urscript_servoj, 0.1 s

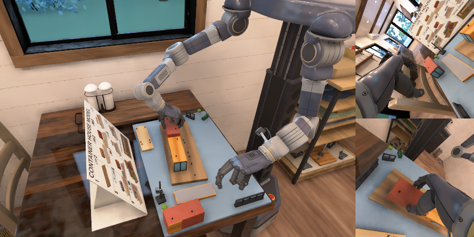R joints 20 63 -79 47 91 -103 -131, 470 -140 98, 0 1 -100, -93 37 1, 51, tips 15 13 124, 24 78 126, 6 78 126, -10 43 56, -22 42 51. L joints 72 11 -51 105 39 -58 -48, 522 296 177, 43 9 -90, -84 39 -37, 68, tips 16 -5 125, 24 -88 126, 6 -88 126, -10 -40 66, -22 -39 59. Torso joints 638. Base. Camera 919 585 787, -44 -66 -61, -84 55 1
servoj([0.3505, 1.0956, -1.3843, 0.8157, 1.5903, -1.8057, -2.2859]) # right
rq_move(120) # right
set_thumb([0.015, 0.013, 0.124]) # right
set_index([0.024, 0.078, 0.126]) # right
set_middle([0.006, 0.078, 0.126]) # right
set_ring([-0.010, 0.043, 0.056]) # right
set_little([-0.022, 0.042, 0.051]) # right
servoj([1.2517, 0.1853, -0.8910, 1.8301, 0.6720, -1.0126, -0.8395]) # left
rq_move(73) # left
set_thumb([0.016, -0.005, 0.125]) # left
set_index([0.024, -0.088, 0.126]) # left
set_middle([0.006, -0.088, 0.126]) # left
set_ring([-0.010, -0.040, 0.066]) # left
set_little([-0.022, -0.039, 0.059]) # left
set_torso([0.638])
set_base([0.000, 0.000, 0.0000])

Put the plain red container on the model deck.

servoj([0.3430, 1.0969, -1.3810, 0.8100, 1.5901, -1.8042, -2.2855]) # right
rq_move(159) # right
set_thumb([0.016, 0.033, 0.121]) # right
set_index([0.023, 0.068, 0.124]) # right
set_middle([0.006, 0.069, 0.123]) # right
set_ring([-0.011, 0.042, 0.056]) # right
set_little([-0.021, 0.041, 0.051]) # right
set_thumb([0.016, -0.004, 0.124]) # left
set_index([0.024, -0.089, 0.126]) # left
set_middle([0.006, -0.089, 0.126]) # left
set_base([0.000, 0.000, -0.0001])
